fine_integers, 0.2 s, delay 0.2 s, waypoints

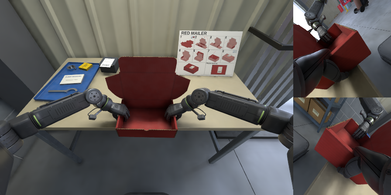R 472 -133 796, 1 0 -100, 2 100 0, 5, tips 13 32 103, 17 49 104, 3 50 104, -10 50 102, -23 52 92. L 475 124 794, 2 -8 -100, 2 100 -8, 12, tips 13 -24 104, 17 -48 104, 4 -49 105, -10 -49 102, -25 -49 92. Base. Head 0 47. Camera 131 -1 1338, 68 0 -73, 0 -100 0
47151,-13261,79561,291,31286,28,471,1277,3222,10272,1724,4910,10446,350,4997,10407,-1037,4999,10169,-2277,5195,9160,47526,12371,79404,258,31203,-1185,1169,1345,-2387,10399,1695,-4775,10360,371,-4857,10485,-1040,-4873,10204,-2463,-4879,9176,0,0,0,16,8216

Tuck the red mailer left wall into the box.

47006,-13264,79213,431,31379,304,0,1474,4836,9570,1677,3981,10077,288,4800,10291,-1023,4856,10118,-2260,5173,9157,47348,12556,78096,209,31347,-1261,1065,1301,-2458,10377,1695,-4768,10361,373,-4865,10483,-1042,-4793,10187,-2381,-4903,9177,-2,-14,-8,-7,8216
